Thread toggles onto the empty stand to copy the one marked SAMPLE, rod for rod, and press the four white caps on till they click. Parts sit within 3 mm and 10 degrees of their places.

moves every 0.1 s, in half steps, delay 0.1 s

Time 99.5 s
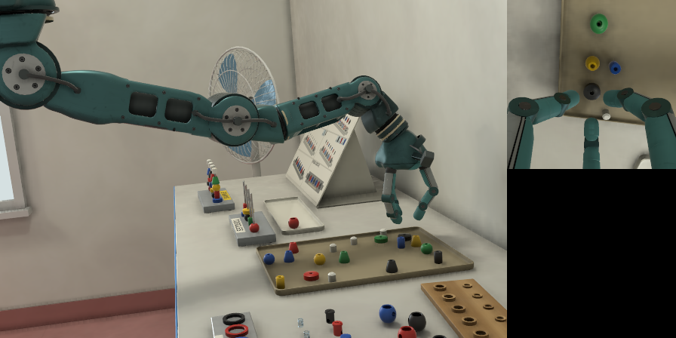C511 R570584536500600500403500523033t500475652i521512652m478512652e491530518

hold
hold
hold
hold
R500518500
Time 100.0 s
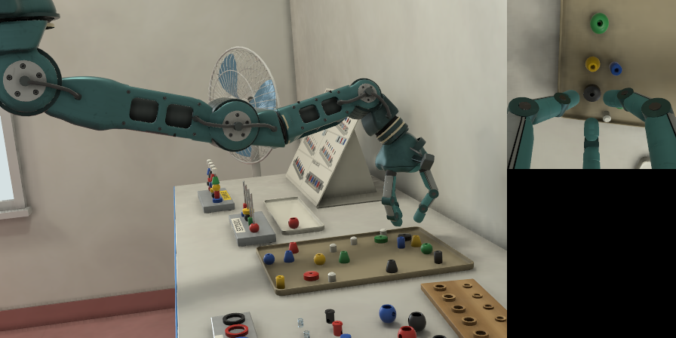C511 R570584537500600501403500523033t500475652i521512652m478512652e491531518

R498534499
R498540499497500501500
R500532500
R501520503
R500514500
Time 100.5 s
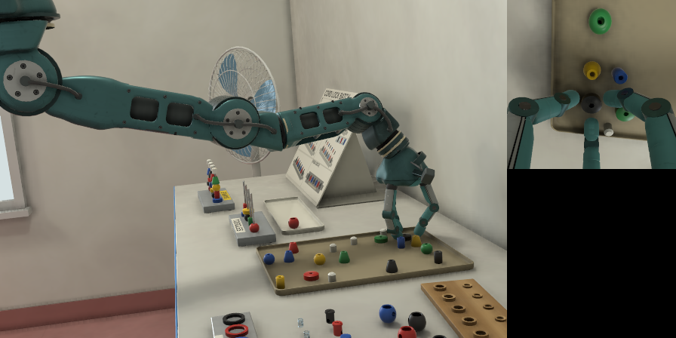C511 R570592536499600499403500523033t500475652i521512652m478512652e491530518

hold
hold
R500502500
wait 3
Rt500499500
Rt500505500i496498500m503498500
hold
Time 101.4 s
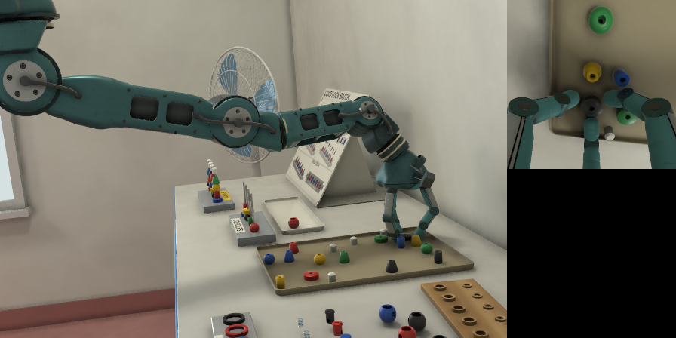C511 R570593536500600499403500523033t500475652i521512652m479512652e491529518

Rm504498500
Rt500505500i496498500m504498500
Ri496498500m504498500
Rt500501500i499500500m500500501
Rt500503498i496498498m504498498
Rt500506497i492495496m508495496
Rt500509496i489494494m511494494
